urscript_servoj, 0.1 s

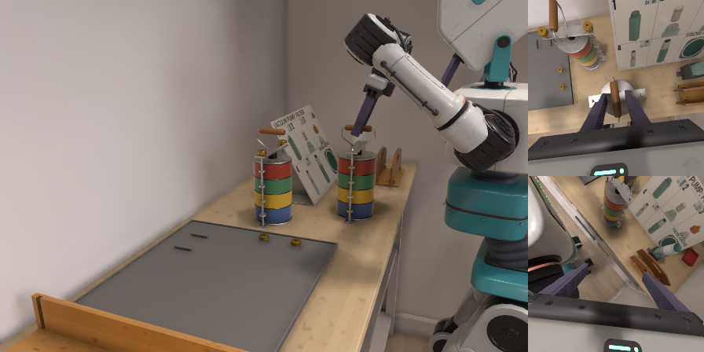R joints 127 76 -46 132 -35 115 26, 198 -265 1198, 34 20 -92, 78 -61 15, 128. L joints 132 13 -96 103 -70 89 97, 405 13 1121, 35 7 -94, 17 -99 -1, 42. Torso joints 344. Base. Camera -53 1204 1376, 53 -80 -30, -84 -55 -2
servoj([2.2107, 1.3292, -0.8027, 2.3057, -0.6129, 2.0098, 0.4542]) # right
rq_move(0) # right
servoj([2.3021, 0.2343, -1.6740, 1.7997, -1.2183, 1.5463, 1.6891]) # left
rq_move(171) # left
set_torso([0.344])
set_base([0.000, 0.000, 0.0000])

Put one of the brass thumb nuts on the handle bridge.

servoj([2.3309, 0.2347, -1.6442, 1.7486, -1.1839, 1.5939, 1.6497]) # left
